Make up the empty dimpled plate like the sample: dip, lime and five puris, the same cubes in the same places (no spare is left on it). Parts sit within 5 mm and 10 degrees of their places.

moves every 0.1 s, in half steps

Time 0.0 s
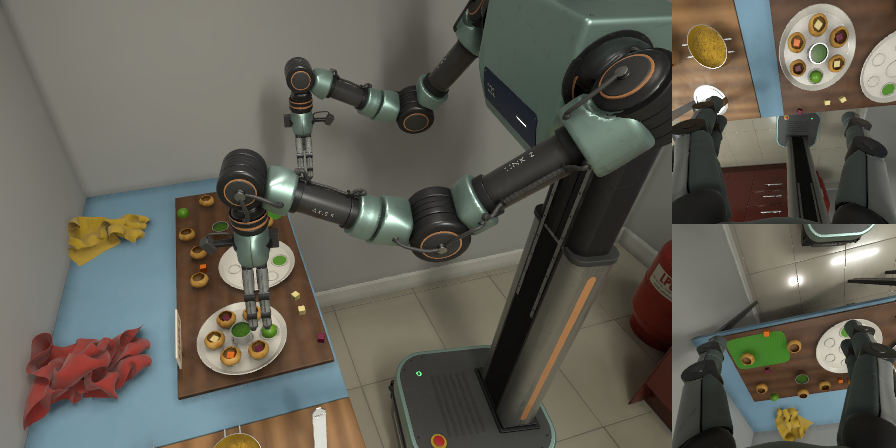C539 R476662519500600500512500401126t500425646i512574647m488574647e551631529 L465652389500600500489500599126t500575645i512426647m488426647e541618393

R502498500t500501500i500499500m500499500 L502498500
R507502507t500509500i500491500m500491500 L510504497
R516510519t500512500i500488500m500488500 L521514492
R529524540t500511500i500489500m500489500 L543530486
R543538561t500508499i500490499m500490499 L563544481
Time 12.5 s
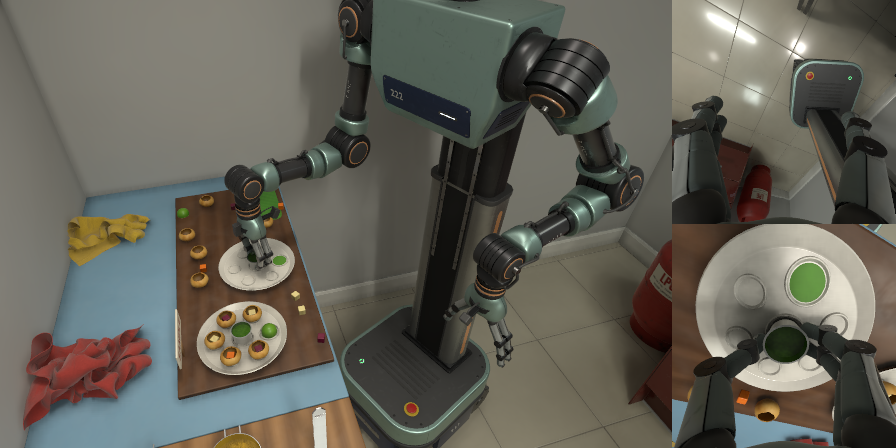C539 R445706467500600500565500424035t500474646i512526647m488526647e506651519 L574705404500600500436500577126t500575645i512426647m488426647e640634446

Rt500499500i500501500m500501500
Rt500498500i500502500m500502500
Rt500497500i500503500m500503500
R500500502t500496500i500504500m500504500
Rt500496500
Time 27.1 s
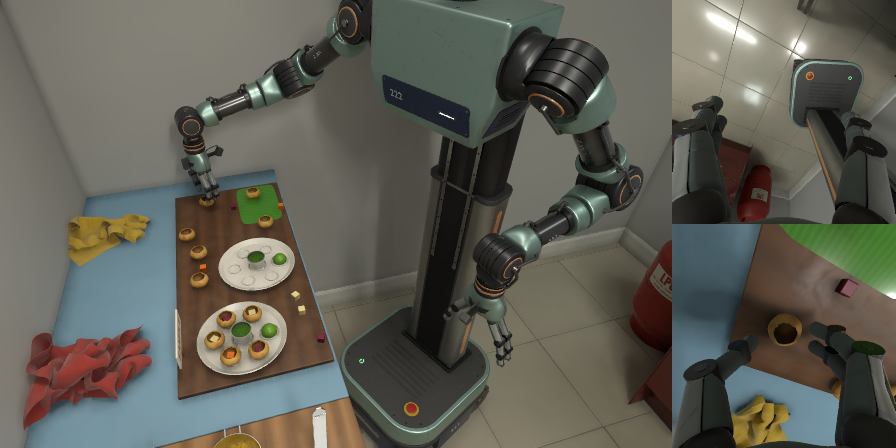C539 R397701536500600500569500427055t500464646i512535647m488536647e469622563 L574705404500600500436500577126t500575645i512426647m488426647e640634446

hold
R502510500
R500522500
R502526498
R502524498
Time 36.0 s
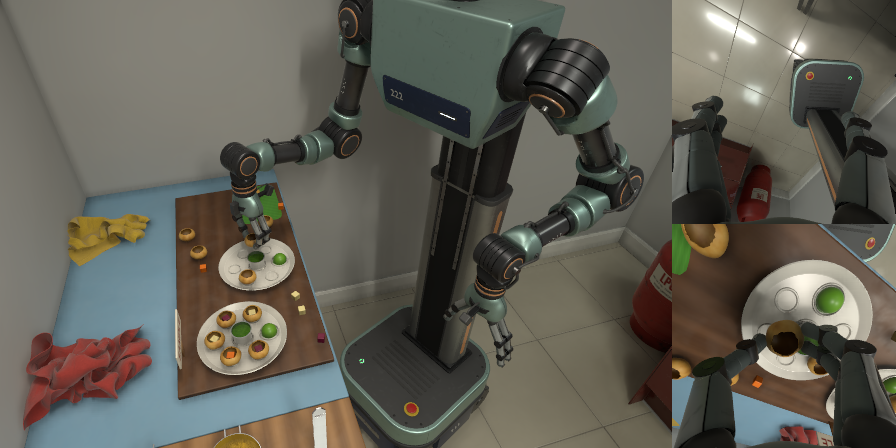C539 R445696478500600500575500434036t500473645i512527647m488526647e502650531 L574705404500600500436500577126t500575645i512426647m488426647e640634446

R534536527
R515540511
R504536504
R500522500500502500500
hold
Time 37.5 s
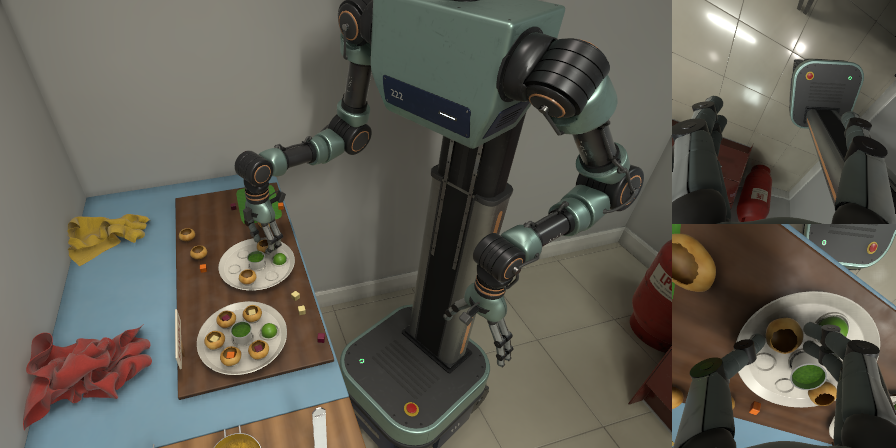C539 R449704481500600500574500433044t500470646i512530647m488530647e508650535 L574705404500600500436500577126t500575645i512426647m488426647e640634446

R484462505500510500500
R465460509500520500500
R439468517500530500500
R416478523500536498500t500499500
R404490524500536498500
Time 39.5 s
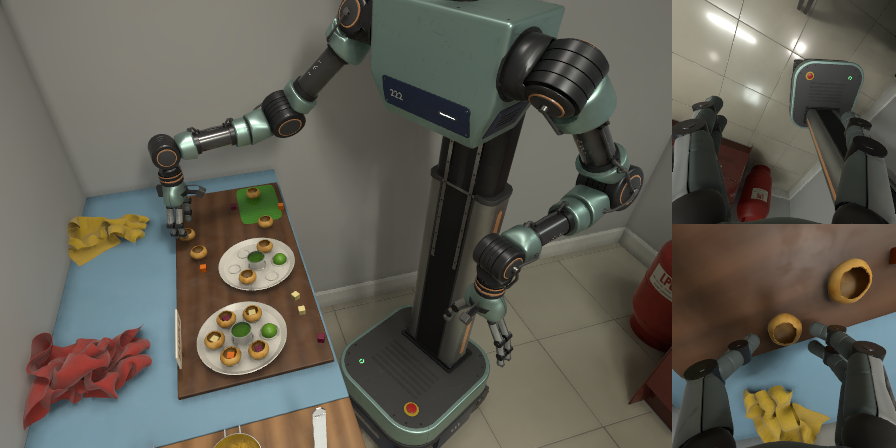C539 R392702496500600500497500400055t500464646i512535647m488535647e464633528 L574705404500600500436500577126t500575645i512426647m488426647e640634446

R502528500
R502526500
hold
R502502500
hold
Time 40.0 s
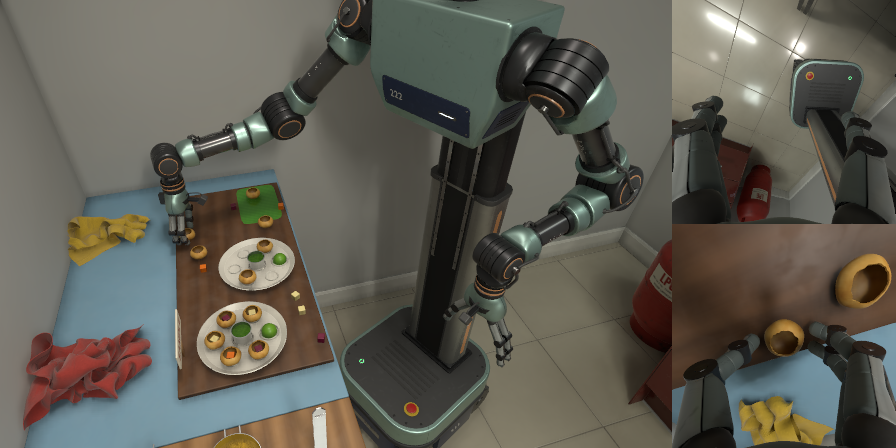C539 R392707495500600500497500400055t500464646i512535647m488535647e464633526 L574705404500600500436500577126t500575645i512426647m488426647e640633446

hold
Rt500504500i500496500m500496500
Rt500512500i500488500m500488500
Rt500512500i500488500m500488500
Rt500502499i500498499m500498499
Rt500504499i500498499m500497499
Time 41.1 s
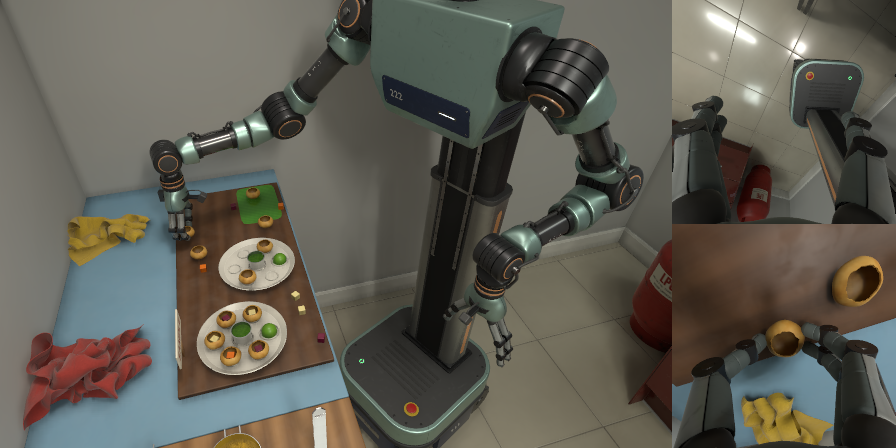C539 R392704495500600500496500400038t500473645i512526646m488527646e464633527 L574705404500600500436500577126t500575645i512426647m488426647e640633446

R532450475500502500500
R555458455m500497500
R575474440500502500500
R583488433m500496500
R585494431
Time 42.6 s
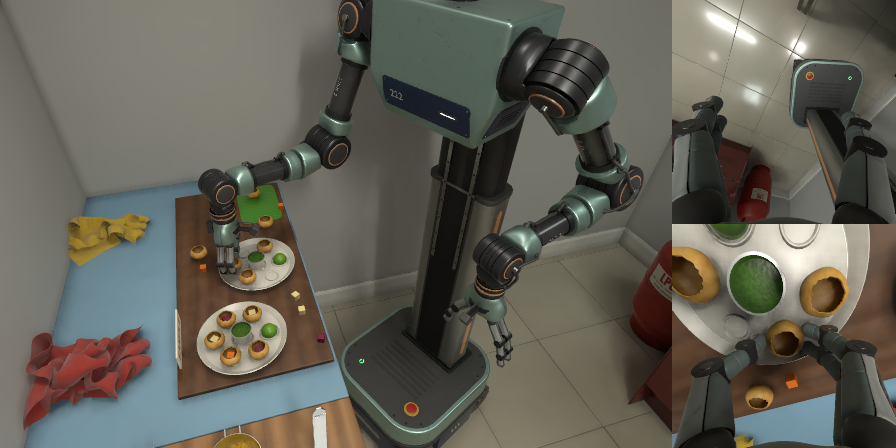C539 R431706463500600500493500400038t500472645i512526646m488527647e493648513 L574705404500600500436500577126t500575645i512426647m488426647e640634446

hold
hold
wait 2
R500498504
hold
R500498502
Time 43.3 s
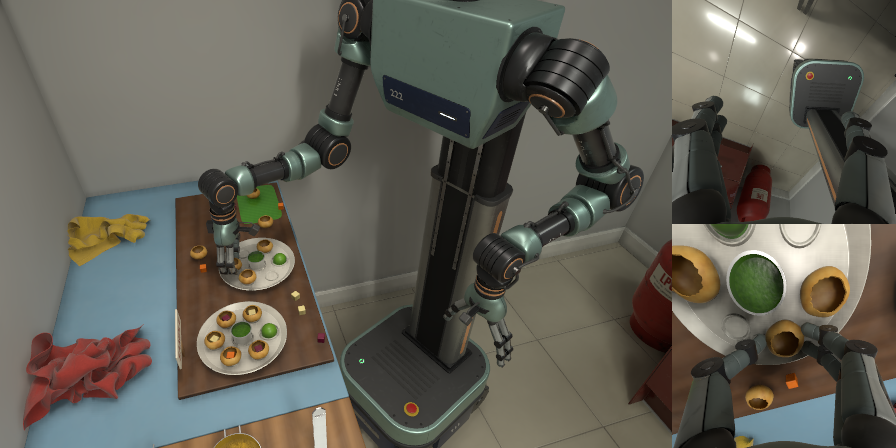C539 R431706463500600500493500400038t500472645i512526646m488527647e493648513 L574705404500600500436500577126t500575645i512426647m488426647e640634446

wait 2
Rt500502500m500498500
R500496502t500501500i500499500m500499500
Rt500499500i500501500m500501500
R502492500t500498500i500502500m500502500
R502480500t500497500i500504500m500504500
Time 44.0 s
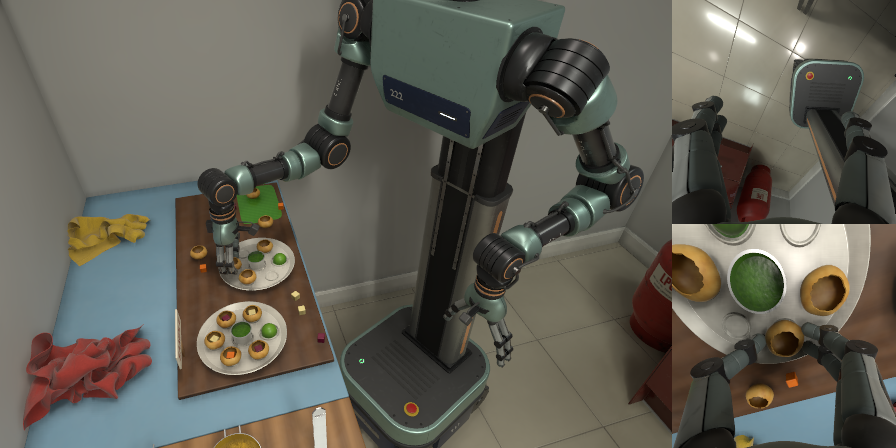C539 R431705463500600500493500400040t500471645i512527646m488528647e493648513 L574705404500600500436500577126t500575645i512426647m488426647e640634446

R498466502500502500500t500496500i500505500m500505500
R481456512500506500500t500494500i500507500m500506500
R462456521500510500500t500495500
R435468535500514500500t500496500
R416484547500516500500
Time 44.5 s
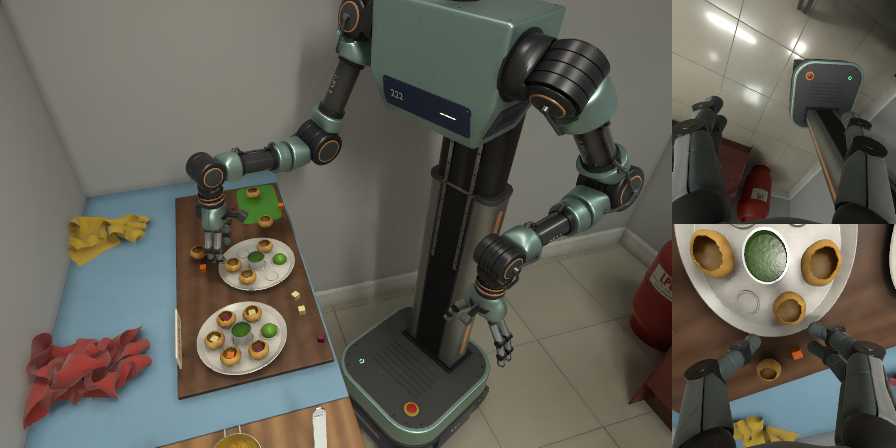C539 R423696467500600500486500401053t500465645i512534646m488535647e485646516 L574705404500600500436500577126t500575645i512426647m488426647e640634446

R410500549500516498500
R417512545500518500500
R444522531498516500500
R473524516498512502500
R491516507
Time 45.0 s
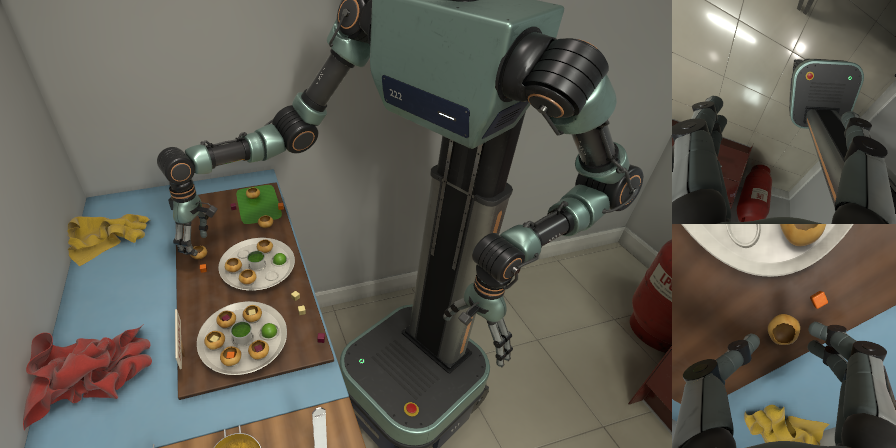C539 R405700477501600500472500404054t500464645i512535646m488535647e472639519 L574705404500600500436500577126t500575645i512426647m488426647e640633446

R498504502500502502500
hold
hold
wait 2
R504498500
hold
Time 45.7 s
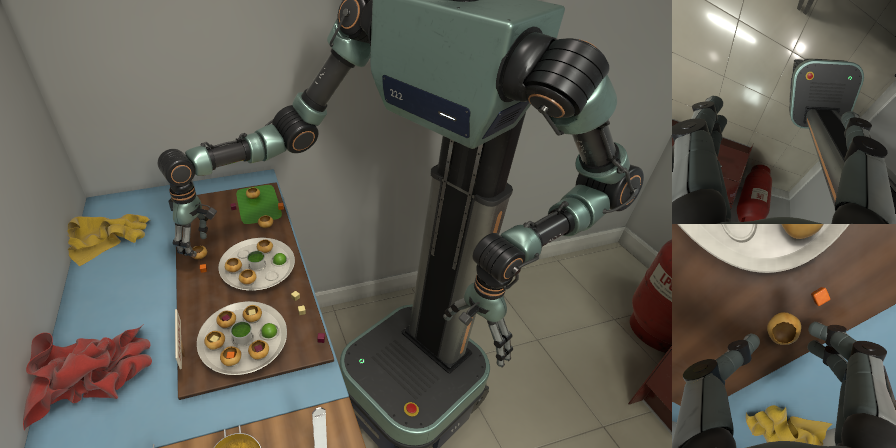C539 R405701477500600500471500404054t500464645i512535646m488535647e472639519 L574705404500600500436500577126t500575645i512426647m488426647e640633446

R504498500
hold
hold
R500510502
R500522502
R502528500
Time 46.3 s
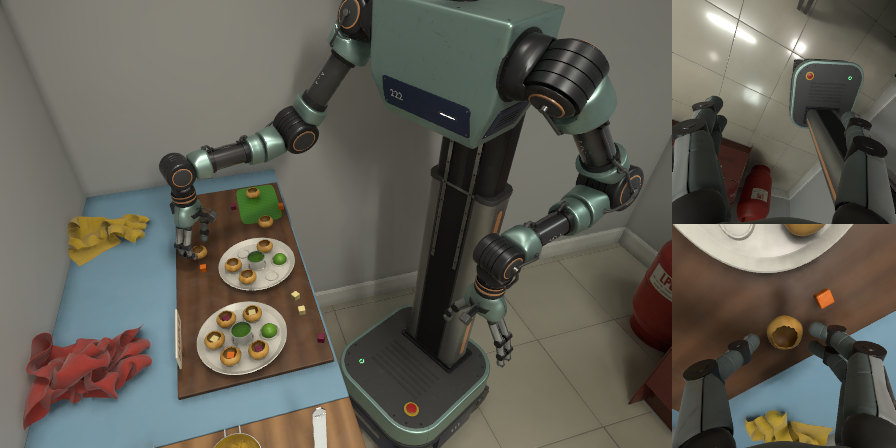C539 R405704477500600500471500404054t500464645i512535646m488535647e472640519 L574705404500600500436500577126t500575645i512426647m488426647e640633446

R502526500
hold
R500504502
hold
hold
R502496500t500504500i500496500m500496500
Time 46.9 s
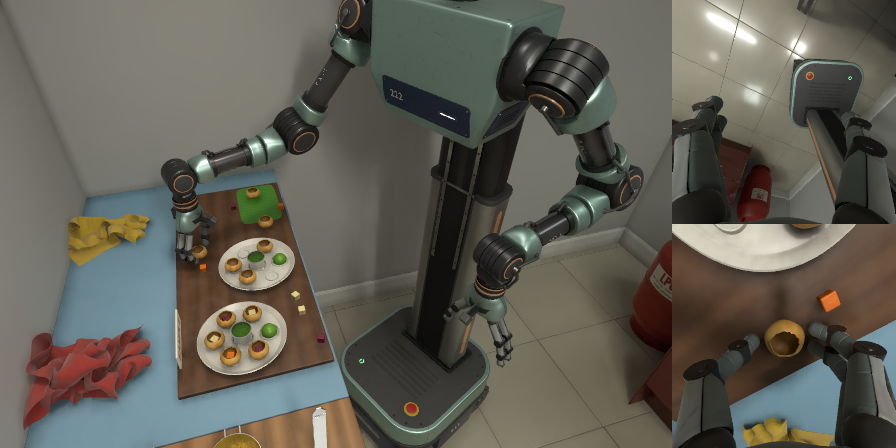C539 R405707477500600500471500404054t500464645i512535646m488535647e473640518 L574705404500600500436500577126t500575645i512426647m488426647e640633446

Rt500512500i500488500m500488500
Rt500512500m500488500
Rt500501500i500499500m500498500
Rt500503499i500499500m500497499
Ri500499499
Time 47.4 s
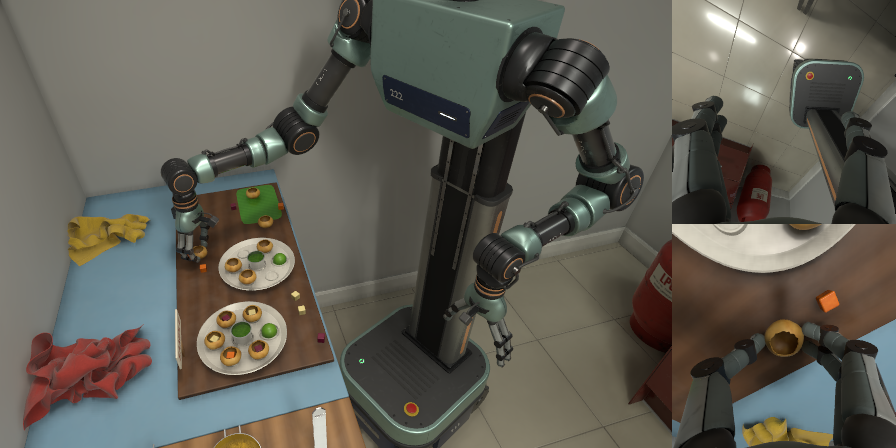C539 R405707477500600500471500404040t500471646i512528647m488528647e473640518 L574705404500600500436500577126t500575645i512426647m488426647e640633446

R502496502t500506499i500496499m500496499
R502482502500498500500m500496499
R504464502t500504499
R522450502500496500500m500495499
R546446502
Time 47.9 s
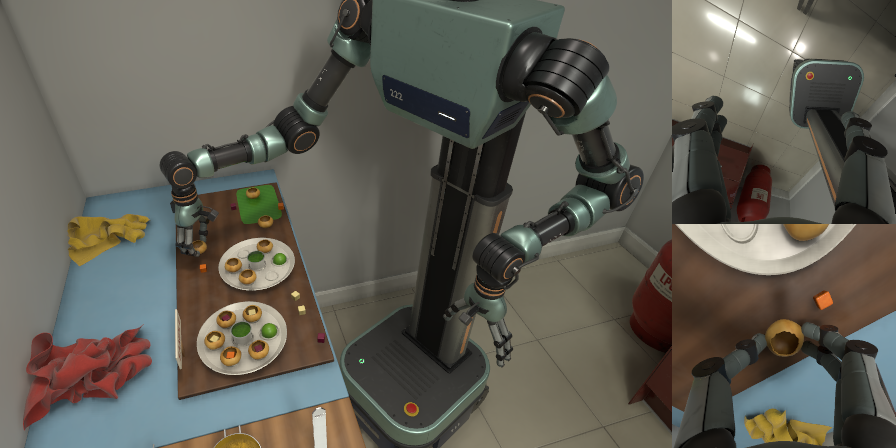C539 R406701477500600500473500404037t500473645i512527646m488527647e474640520 L574705404500600500436500577126t500575645i512426647m488426647e640633446

R579460504500496500500
R601480504500496500500
R609498503500496498500
R600514502502496498500
R568532500500496498500
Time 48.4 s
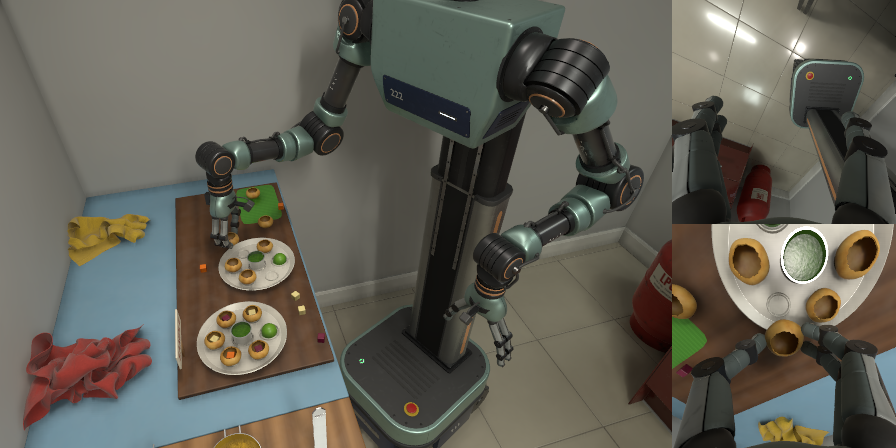C539 R430697478500600500476500403037t500472645i512526646m488526647e490648529 L574705404500600500436500577126t500575645i512426647m488426647e640634446

R536542501500496500500
R512542501500496500500
R504534502
R500516502500498500500
R500504502
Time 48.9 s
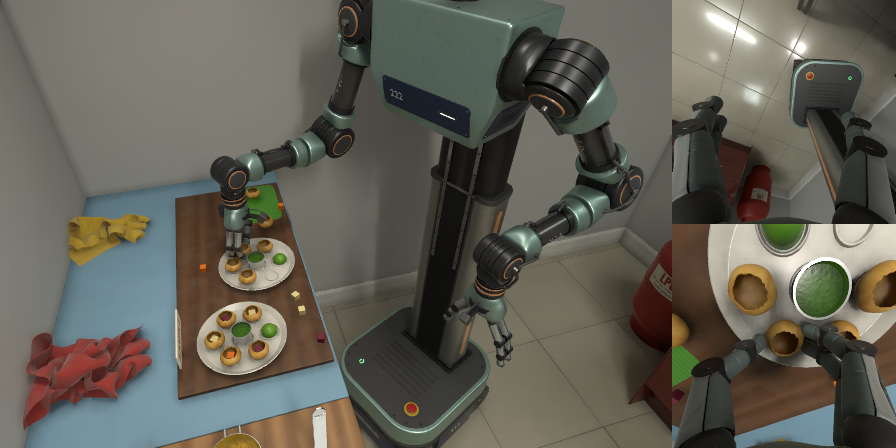C539 R435706478500600500479500402037t500472645i512526646m488526647e496649529 L574705404500600500436500577126t500575645i512426647m488426647e640634446

hold
hold
hold
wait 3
R500498500t500502500i500499500m500498500
Rt500500499i500499500m500499500
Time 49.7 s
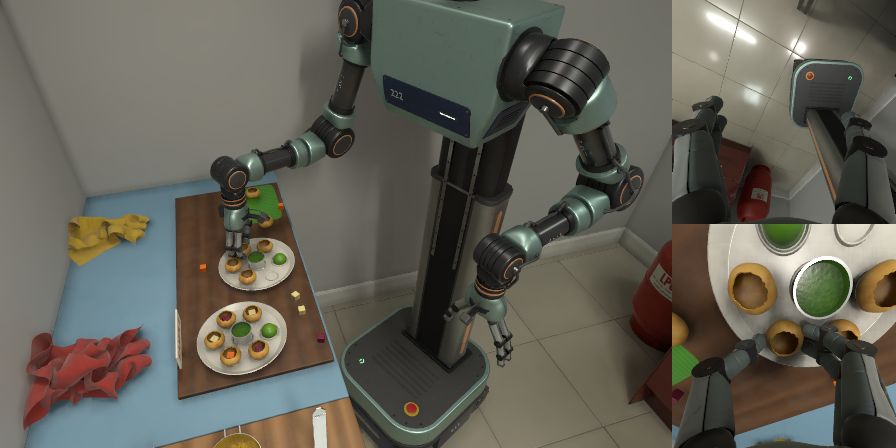C539 R435706478500600500479500402037t500472645i512526646m488526647e496649529 L574705404500600500436500577126t500575645i512426647m488426647e640634446

R500496500t500498500i500502500m500502500
R500492502t500497500i500503500m500503500
R500480502i500503500
R502462502m500503500
R502438500t500499500
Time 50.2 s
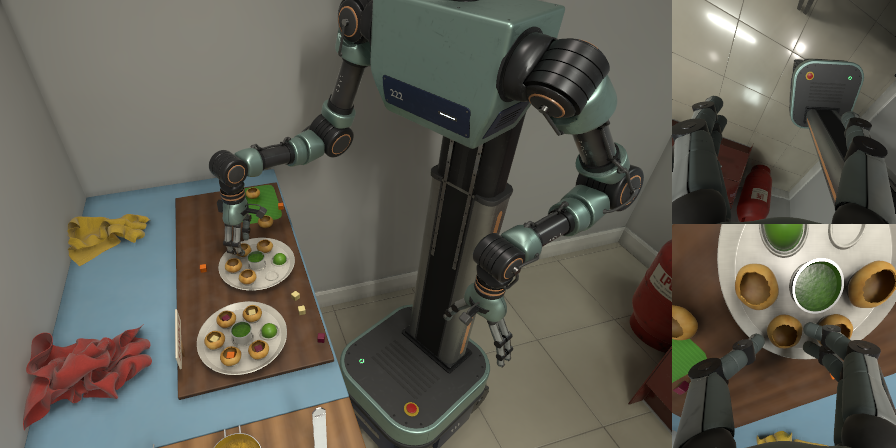C539 R435700478500600500479500402043t500469645i512529646m488530647e495649530 L574705404500600500436500577126t500575645i512426647m488426647e640634446

R502420500i500501500
R500430500
R500448500
R500472500
hold
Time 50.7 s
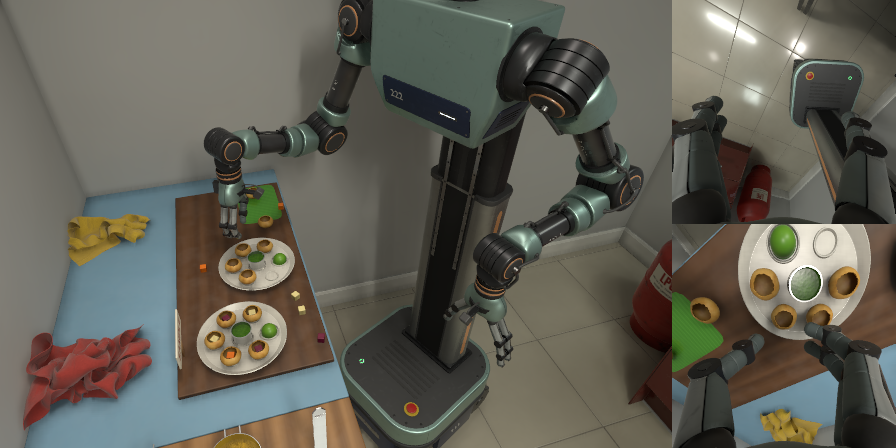C539 R435687478500600500479500402044t500469645i512530646m488531647e491648531 L574705404500600500436500577126t500575645i512426647m488426647e640634446

R502498502
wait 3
B496501503
B486505510
B470510521
B456514530
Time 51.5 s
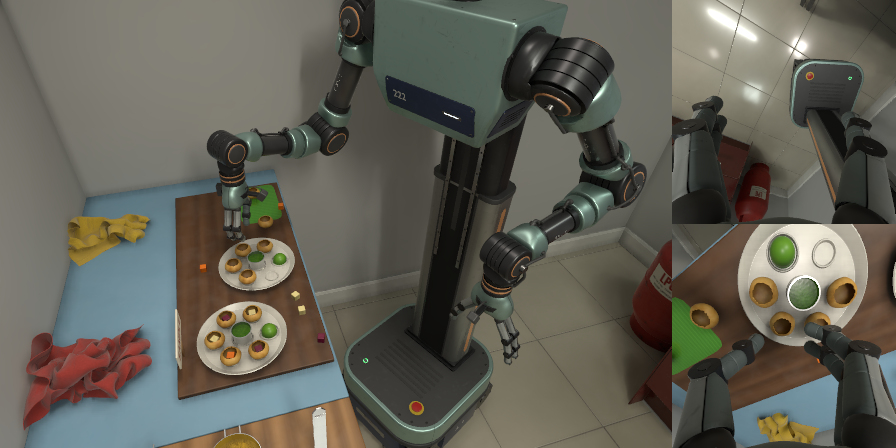C539 R439688476501600500482500402045t500469645i512530646m488531647e495647531 L581705406501600500434501575126t500575645i512426647m488426647e647633451

B448516536
B446518538
B449517536
B459513530
B473508520
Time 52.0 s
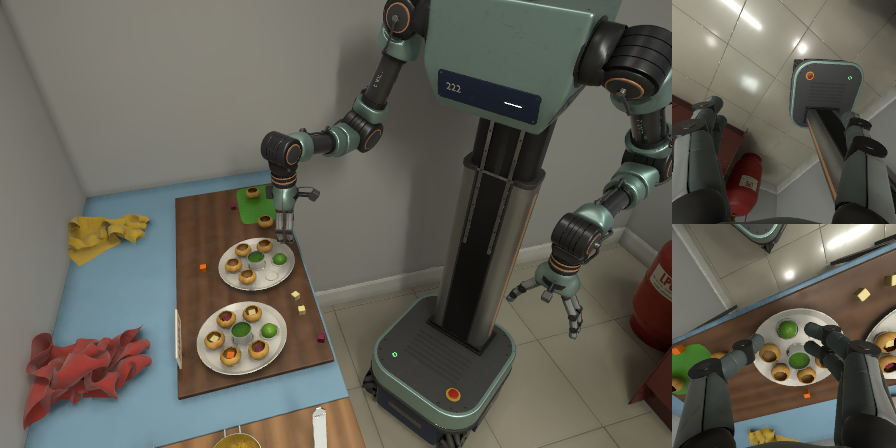C539 R470686472499600500495500400045t500469645i512530646m488531647e516648532 L619705421500600500424500566126t500575645i512426647m488426647e677633472

B488503509
hold
hold
hold
hold
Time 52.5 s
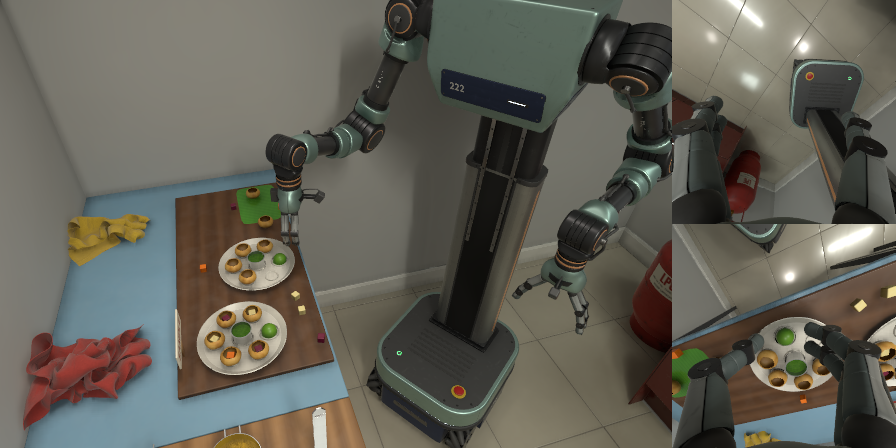C539 R471687471500600500496500400045t500469645i512530646m488531647e518647533 L621705422500600500423500564126t500575645i512426647m488426647e679634475

hold
hold
hold
hold
hold
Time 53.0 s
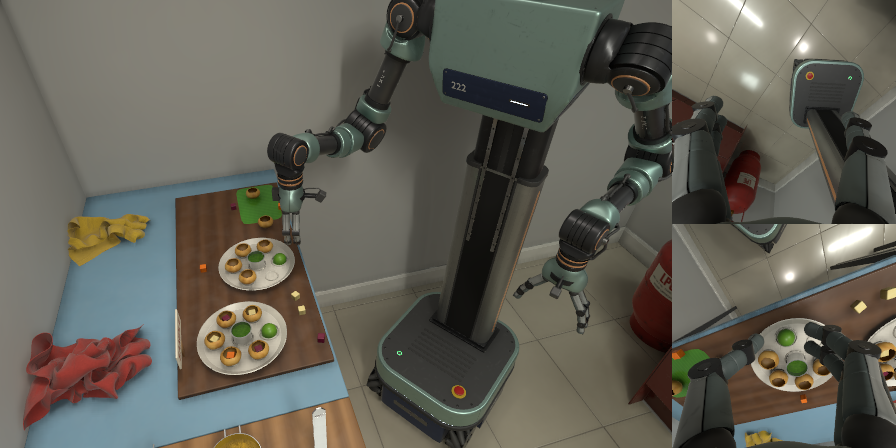C539 R472687471500600500496500400045t500469645i512530646m488531647e518647533 L622705423500600500423500564126t500575645i512426647m488426647e679634476

hold
R493500515500502500500t500494500i500505500m500505500
R484504529500504500500
R468510553500506500500i500505500
R458514570500506500500
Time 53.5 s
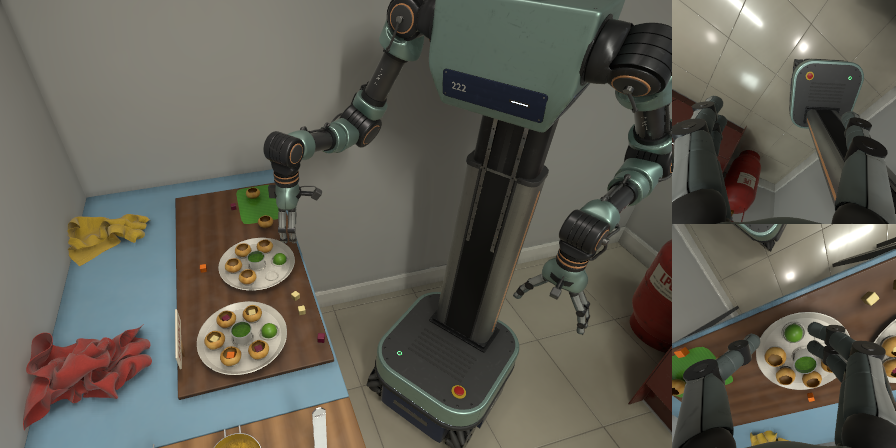C539 R468688477500600500494500400054t500464645i512534646m488535647e513645540 L622705423500600500423500564126t500575645i512426647m488426647e680634476

R451516582500506500500
R445516589500506500500
R445516589498506500500
R447518585498506500500
R449524582500508500500
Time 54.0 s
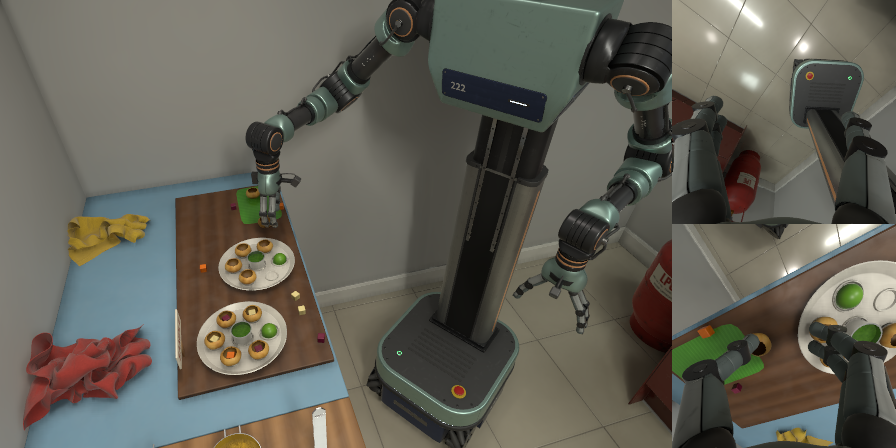C539 R454693499500600500488500401055t500463645i512535646m488535647e501629563 L622705423500600500423500564126t500575645i512426647m488426647e680634475

R456530570500508500500
R472532548500506500500
R488528523
R497518510500502502500
hold
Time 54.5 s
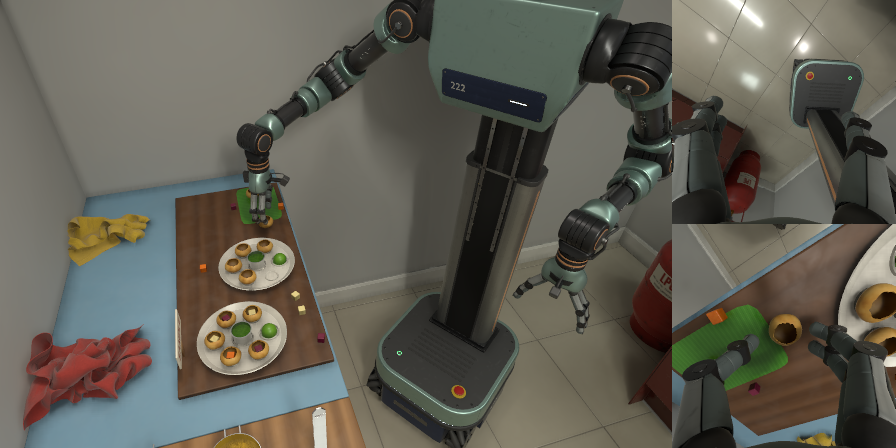C539 R446701510500600500484500401055t500463645i512535646m488535647e499625568 L622705423500600500423500564126t500575645i512426647m488426647e680634476

hold
hold
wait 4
R502498498
hold
R502498500
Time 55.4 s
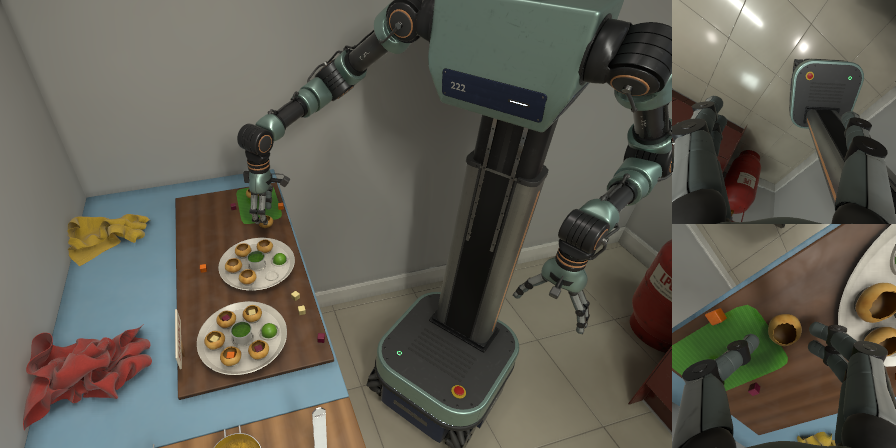C539 R447701510500600500484500401055t500463645i512535646m488535647e499625568 L622705423500600500423500564126t500575645i512426647m488426647e679634476

hold
R502504500
R502516500
R502524500
R500526500502500500500
R500522498
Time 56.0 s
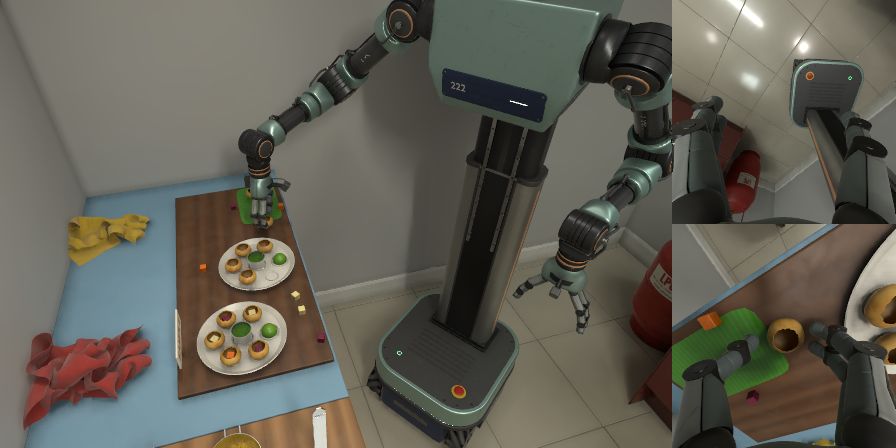C539 R447705510500600500484500401055t500463645i512535646m488535647e501628565 L622705423500600500423500564126t500575645i512426647m488426647e679634476

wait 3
R502498502
hold
R502498502
hold
hold
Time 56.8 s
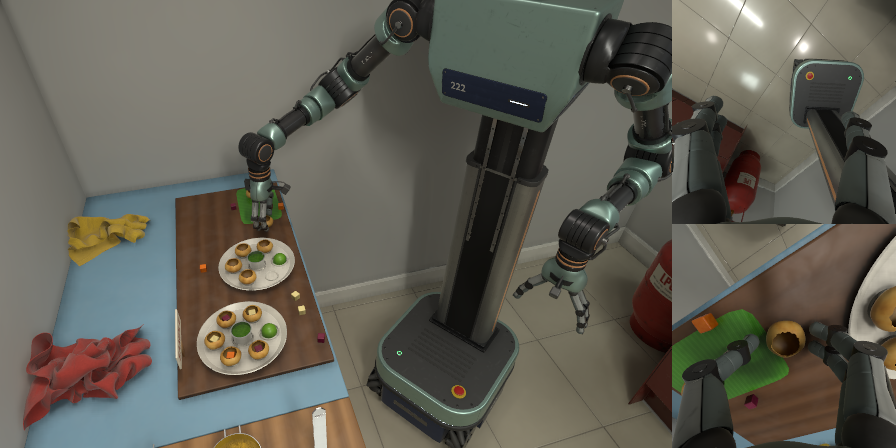C539 R447707510500600500484500401055t500463645i512535646m488535647e501629564 L622705423500600500423500564126t500575645i512426647m488426647e679634476

hold
Rt500508500i500492500m500491500
Rt500512500i500488500m500488500
Rt500512500i500488500m500488500
Rt500502500i500499500m500498500
Rt500503499i500499500m500497499
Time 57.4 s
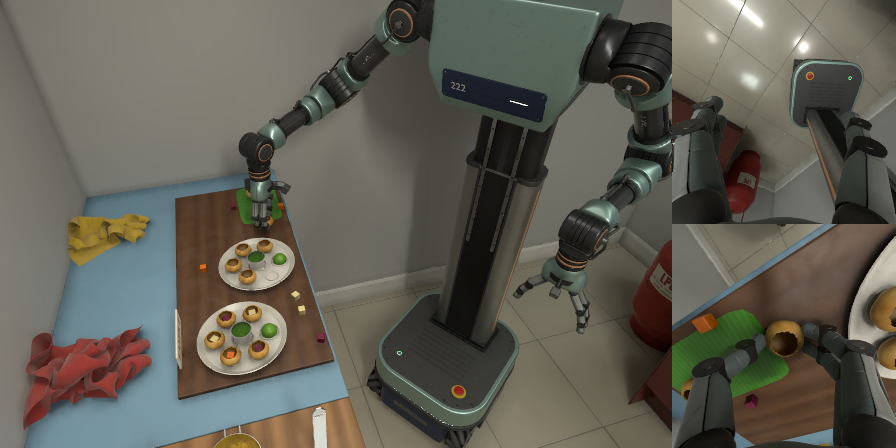C539 R447707510500600500484500401039t500471646i512527647m488527647e501629564 L622705423500600500423500564126t500575645i512426647m488426647e679634476

hold
R502490500t500506499i500496500m500495499
R502474500t500505499i500497499
R503458490500502500500m500495499
R508448469
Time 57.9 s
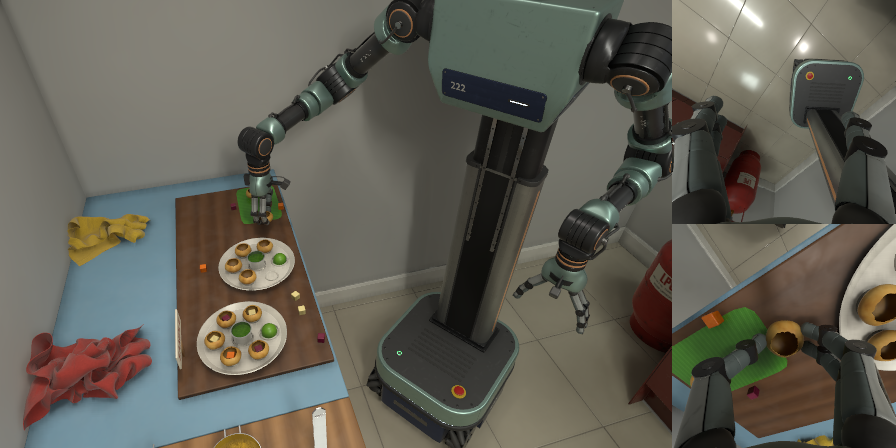C539 R447701509500600500483500401037t500473645i512526646m488527647e500627566 L622705423500600500423500564126t500575645i512426647m488426647e679634476

R513452439t500503499i500499500
R519468412500502500500
R521482392m500496499
R521492390500502500500
R523498390
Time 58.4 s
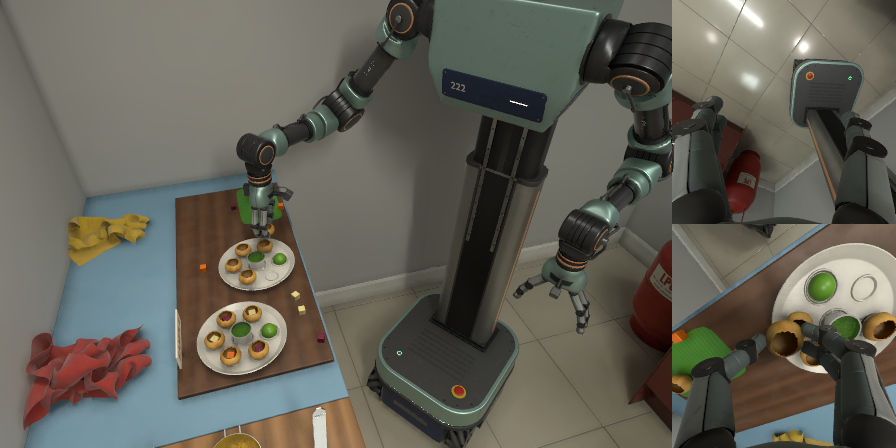C539 R452695484500600500481500402037t500472645i512526647m488527647e503638546 L622705423500600500423500564126t500575645i512426647m488426647e679634476

R523500392
R521504394
R520510400500502500500
R517520418
R512534449
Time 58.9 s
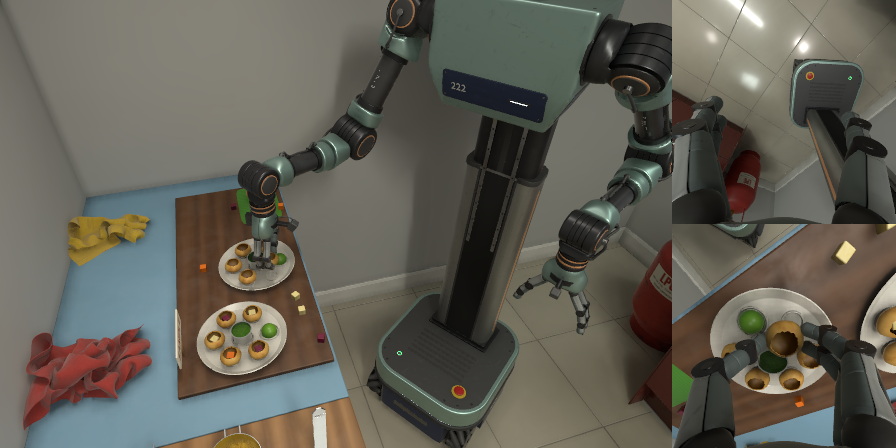C539 R457699458501600501481501402037t500472645i512526647m488527647e510644518 L622705422500600500423500564126t500575645i512426647m488426647e679634476

R506540479498502502500
R504536496
R500524502
R500510502
hold
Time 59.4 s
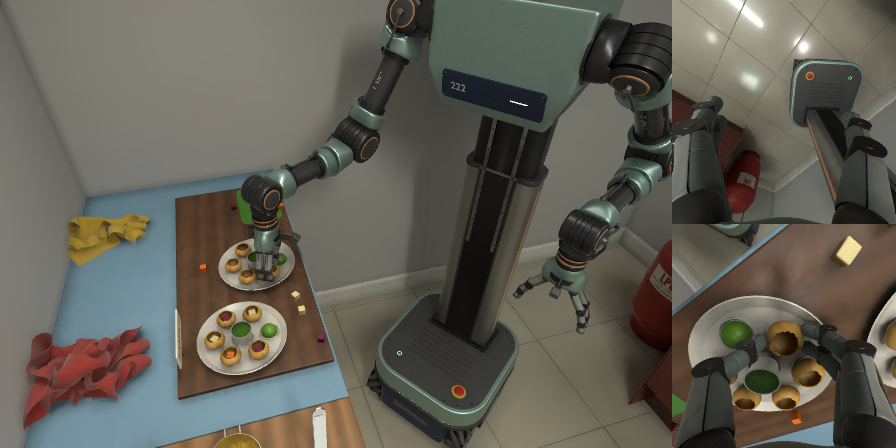C539 R457706457500600500480500402037t500472645i512526647m488526647e512644514 L622705423500600500423500564126t500575645i512426647m488426647e680633476

hold
hold
Rt500502500m500498500
R500496504t500499500i500499500m500499500
R500494502t500498500i500502500m500502500
R502492502t500497500i500503500m500503500
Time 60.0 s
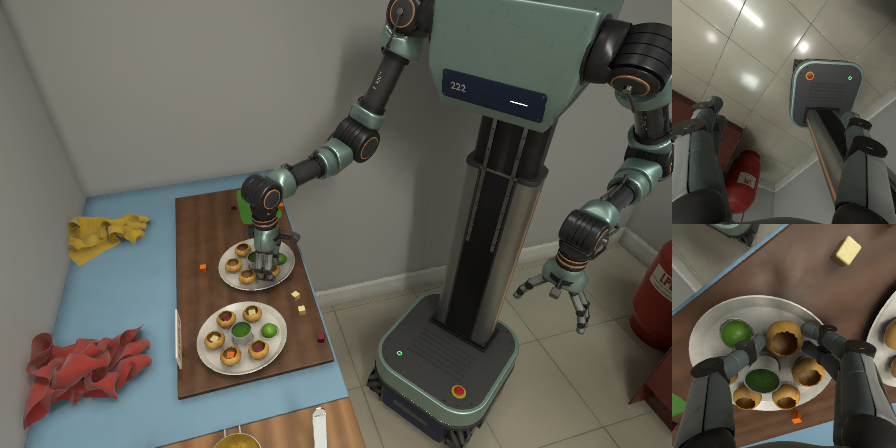C539 R457705457500600500480500402039t500471645i512526647m488527647e512644515 L622705423500600500423500564126t500575645i512426647m488426647e679633476

R502482500i500504500m500503500
R502472500500498500500m500503500
R509460489i500502500
R520458472500498500500
R536466447500496500500
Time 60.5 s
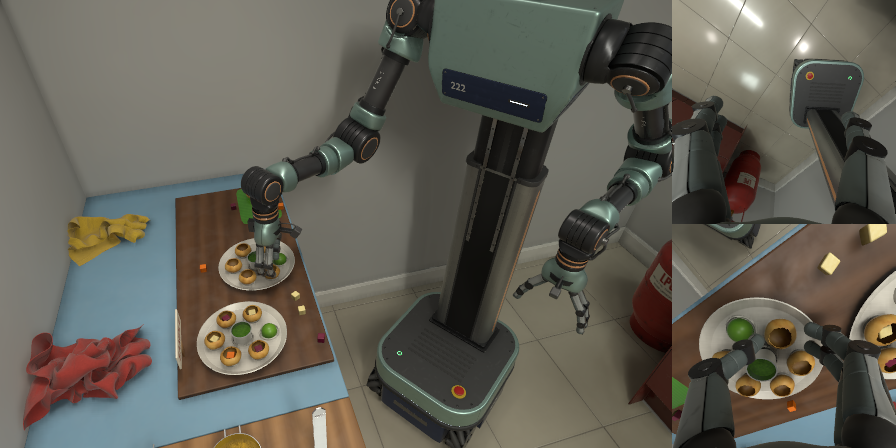C539 R459698454500600500481500402044t500469645i512530647m488531647e512644513 L622705423500600500423500564126t500575645i512426647m488426647e679634476

R548478428
R556490421
R556496419500498500500
R552508424500496500500
R545518434500496500500
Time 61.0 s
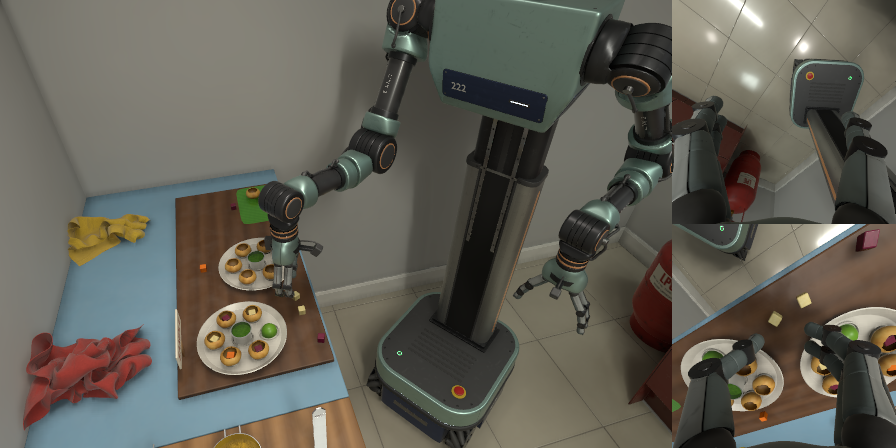C539 R472696434500600500484500401045t500469645i512530647m488531647e522642496 L622705422500600500423500564126t500575645i512426647m488426647e679633476

R530524455
R516524479500498500500
R505516494
hold
hold
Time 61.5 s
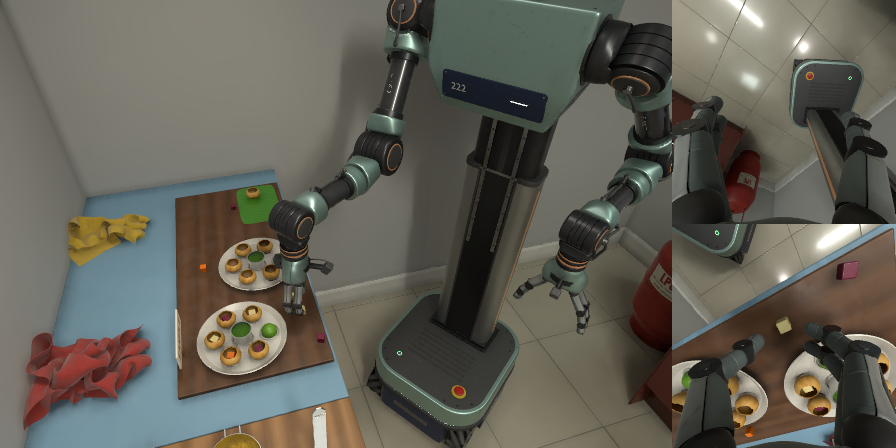C539 R476701427500600501485501401045t500469645i512530647m488531647e524640490 L622705423500600500423500564126t500575645i512426647m488426647e680633476

hold
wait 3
R498498502
hold
hold
hold
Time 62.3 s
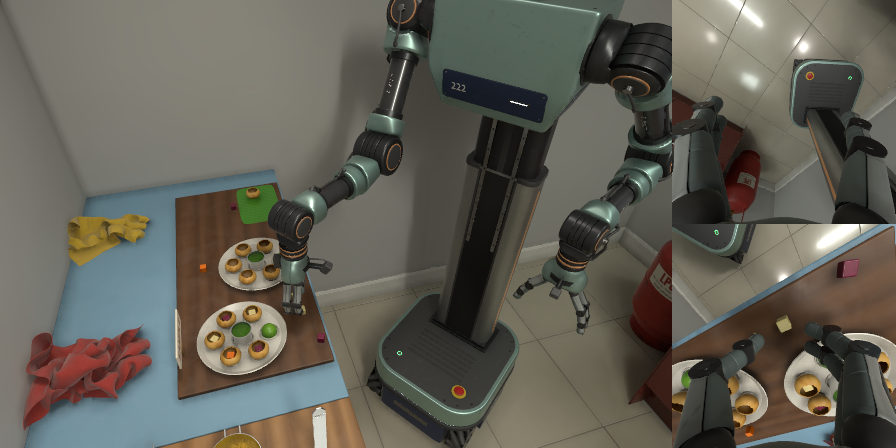C539 R476701427500600501485501401045t500469645i512530647m488531647e524640490 L622705423500600500423500564126t500575645i512426647m488426647e680633476

R502510502t500505500i500495500m500494500
R502524502
R502530502t500505500i500495500m500494500
R500526502t500505500i500495500m500494500
R500516502t500501500i500499500m500499500
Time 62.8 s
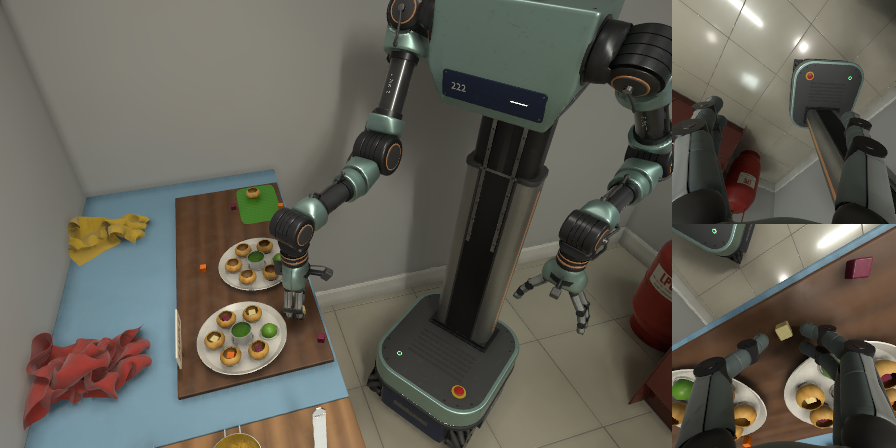C539 R476707427500600501485501401033t500475645i512525647m488524647e524640490 L622705423500600500423500564126t500575645i512426647m488426647e680633476

Rt500504499i500497499m500496499
Rt500502500i500497500m500498500
R502498502t500503499i500498499m500497499
Rt500503499i500497499m500496499
Rt500501500i500499500m500499500
Rt500501501i500499501m500498501
Rt500503501i500497501m500496501
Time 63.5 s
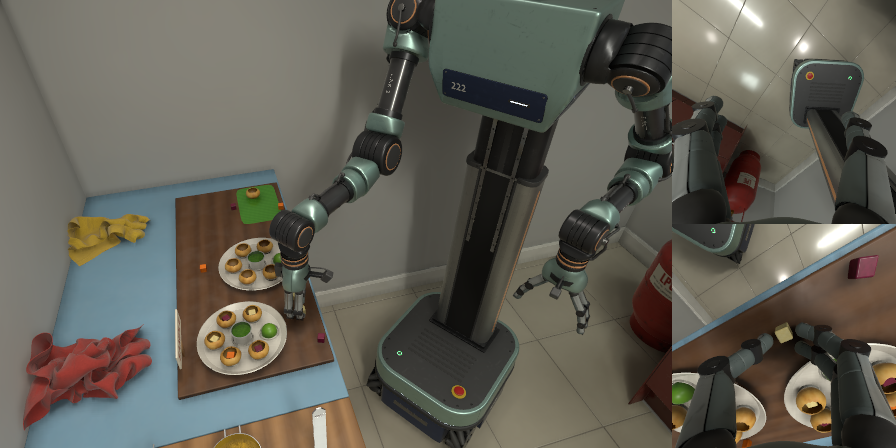C539 R476708427500600500485500401024t500479645i512521646m488519647e524640490 L622705423500600500423500564126t500575645i512426647m488426647e680633476

Rm500495500
Rt500505500i500495500m500494500
Rt500505500i500495500m500494500
Rt500505500i500495500m500495500
Rt500505500i500495500
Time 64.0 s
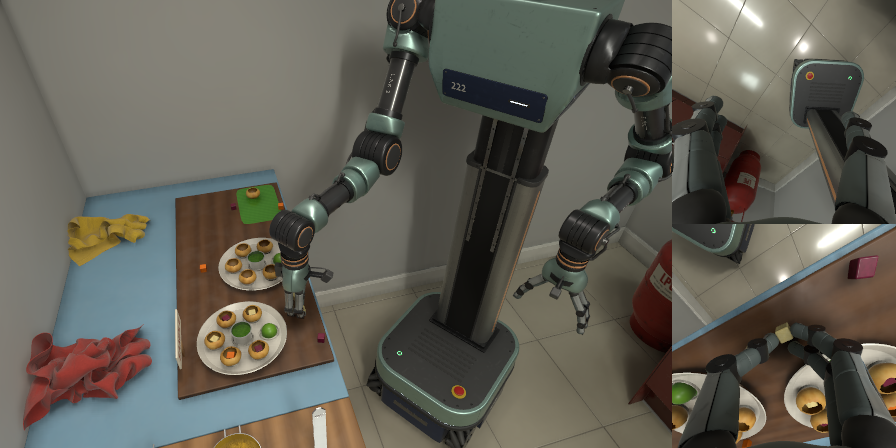C539 R476708427500600500485500401010t500486646i512515647m488511647e524640490 L622705423500600500423500564126t500575645i512426647m488426647e680633476

Rt500501500i500499500
Rt500503499i500497499m500497499
Rt500503498
R500488502t500505498i500495498m500496499
R500472502498498500500
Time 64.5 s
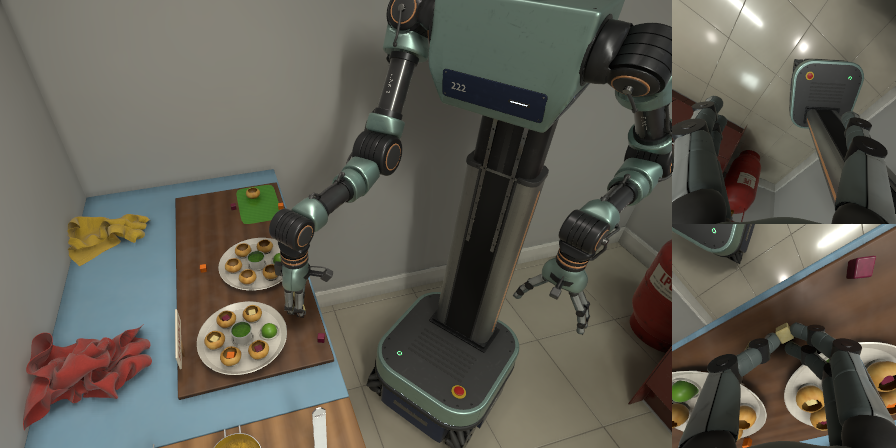C539 R476706427500600500485500401007t500487645i512514647m488508646e524640490 L622705422500600500423500564126t500575645i512426647m488426647e680633476

R495456512
R487446533500498500500
R471450559t500503499
R457466586500496500500
R448482601
